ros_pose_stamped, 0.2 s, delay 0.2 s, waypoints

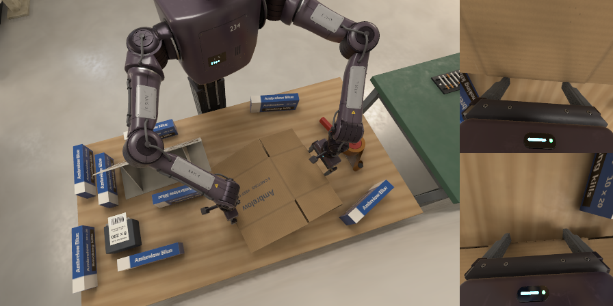R 520 -220 64, 0 -4 -100, -100 5 0, 110. L 542 227 110, 0 -2 -100, -100 5 0, 110. Base. Camera 674 -261 1069, -35 16 -92, 48 88 -3
right_pose: {position: {x: 0.5198, y: -0.2199, z: 0.0636}, orientation: {x: 0.689, y: -0.724, z: 0.014, w: 0.015}}
right_gripper: {position: 0.1100}
left_pose: {position: {x: 0.5422, y: 0.2270, z: 0.1099}, orientation: {x: 0.689, y: -0.724, z: 0.006, w: 0.006}}
left_gripper: {position: 0.1100}
base: {forward: 0.0000, left: 0.0000, turn_left: 0.000}

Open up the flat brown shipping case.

right_pose: {position: {x: 0.5209, y: -0.2136, z: 0.1160}, orientation: {x: 0.693, y: -0.721, z: 0.001, w: 0.002}}
left_pose: {position: {x: 0.5418, y: 0.2025, z: 0.1279}, orientation: {x: 0.688, y: -0.722, z: 0.047, w: 0.051}}
base: {forward: -0.0001, left: 0.0001, turn_left: -0.001}
